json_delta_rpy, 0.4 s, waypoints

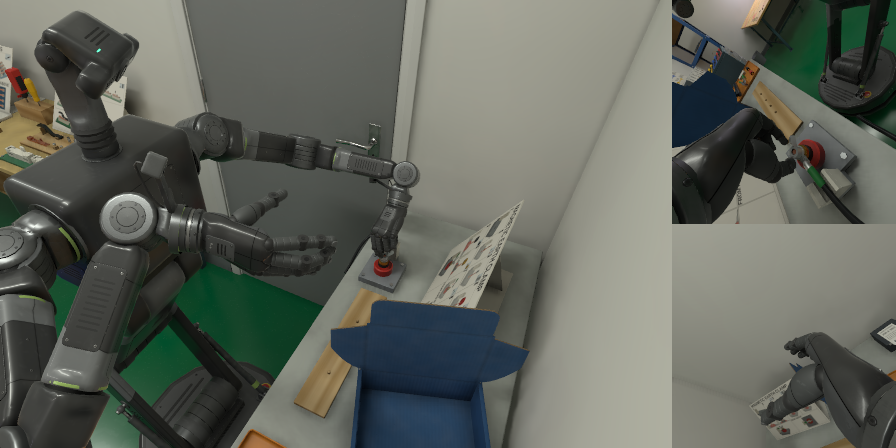R 425 -16 564, 40 90 -13, 90 -42 -14, 96, tips 15 -12 123, 21 106 124, 4 106 125, -13 107 122, -28 104 102. L 407 431 101, 19 -5 -98, 26 97 0, 13, tips 14 -27 124, 15 -67 125, 6 -43 74, -10 -41 66, -22 -39 60. Base. Camera 678 -413 962, -34 67 -66, 89 45 0

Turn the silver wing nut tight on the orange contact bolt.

{"right": {"position": {"x": -1.6, "y": 0.5, "z": 0.5}, "rotation": {"roll": 0.0, "pitch": -0.1, "yaw": 0.0}}, "left": {"position": {"x": -0.6, "y": 1.0, "z": 13.0}, "rotation": {"roll": 1.4, "pitch": 4.9, "yaw": 52.3}, "thumb": {"thumb_x": 0.5, "thumb_y": -0.6, "thumb_z": 0.1}, "index": {"index_x": -0.2, "index_y": -0.3, "index_z": 0.0}, "middle": {"middle_x": -0.1, "middle_y": 0.1, "middle_z": 0.0}, "little": {"little_x": 0.2, "little_y": 0.0, "little_z": 0.0}}}
